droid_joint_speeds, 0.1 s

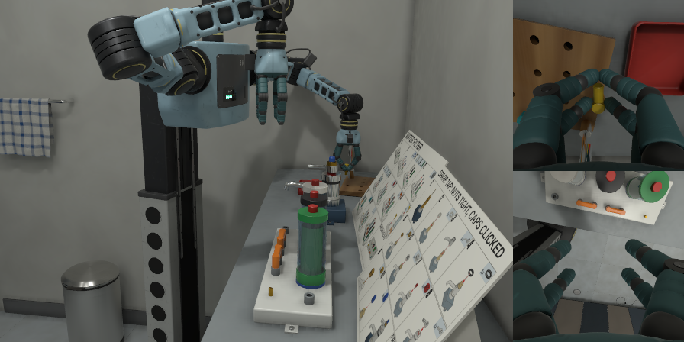R joints 130 79 -105 125 111 -106 111, 352 -302 350, -1 0 -100, 45 -89 0, 56, tips 19 -36 131, 19 36 131, -19 36 131, -19 -36 131. L joints 73 86 -94 117 -101 71 -132, 374 376 96, 0 0 -100, -96 -27 0, 0, tips 18 7 131, 19 -6 130, -19 -14 131, -19 14 131. Torso joints 786. Base. Camera 698 -1167 464, -39 89 -24, 92 40 0

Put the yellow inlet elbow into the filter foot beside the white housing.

[0.00, 0.00, 0.00, 0.00, 0.00, 0.00, 0.00, 0.49, 0.000, 0.000, 0.000, 0.000, 0.000, 0.000, 0.000, 0.000, 0.000, 0.000, 0.000, 0.000, 0.13, 0.00, 0.20, 0.34, 0.09, 0.32, 1.05, 1.00, 0.000, 0.000, 0.000, 0.000, 0.000, 0.000, 0.000, 0.000, 0.000, 0.000, 0.000, 0.000, 0.000, 0.000, 0.000, 0.00]
